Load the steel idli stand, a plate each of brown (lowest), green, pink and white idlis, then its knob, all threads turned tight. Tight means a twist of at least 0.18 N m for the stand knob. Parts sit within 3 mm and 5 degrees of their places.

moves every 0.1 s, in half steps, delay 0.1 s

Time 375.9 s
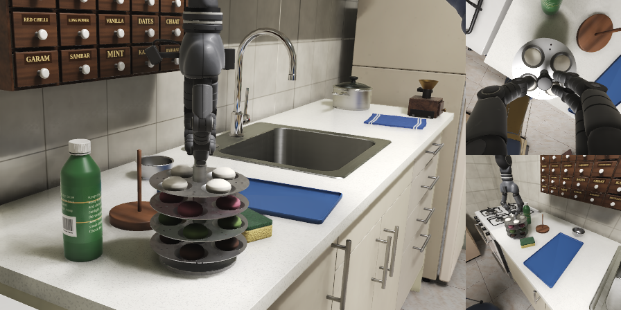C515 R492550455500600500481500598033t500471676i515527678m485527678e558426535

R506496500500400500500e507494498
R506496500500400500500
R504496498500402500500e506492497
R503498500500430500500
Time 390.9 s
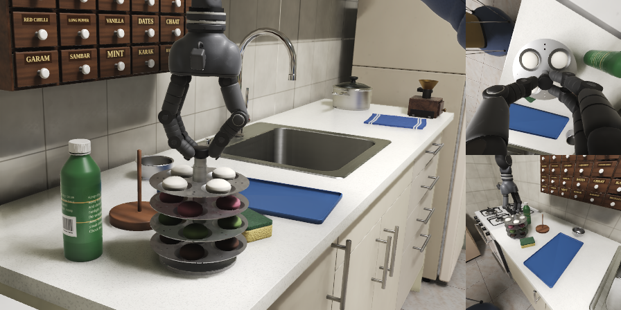C515 R492550456499600499401500513019t500479675i515520677m485521677e553440545

Rt500508497i500494498m500494498
Rt500499500i500501500m500501500
Rt500498500i500502500m500502500
Rt500497500i500503500m500503500
Rt500496500i500504500m500504500
Ri500504501m500504501
Ri500504501m500504501
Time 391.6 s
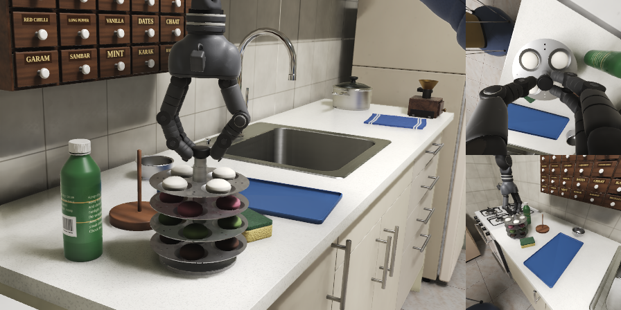C515 R492551456500600499401500513026t500475675i515523677m485523676e553441545

R503498497500494500500m500503501
R503496500500460500500t500499500m500501500
R503496500501426501500t500498501m500501501e504496501
R503496500500408500500t500498501
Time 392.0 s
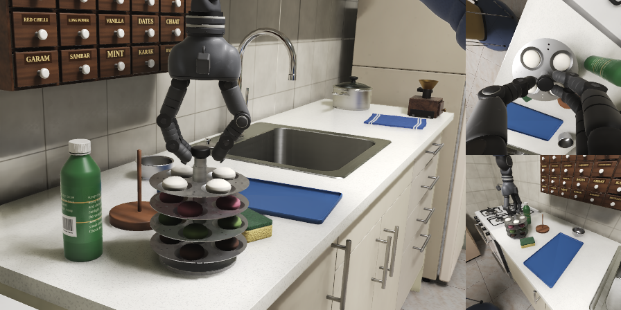C515 R492551456500600499400500494030t500474675i515526678m485526677e553440544

R500496500500404500500t500498501e504496501
R500496500500404500500i500501500
R500496500499402501500e506494500
R500496500499402501500t500499500
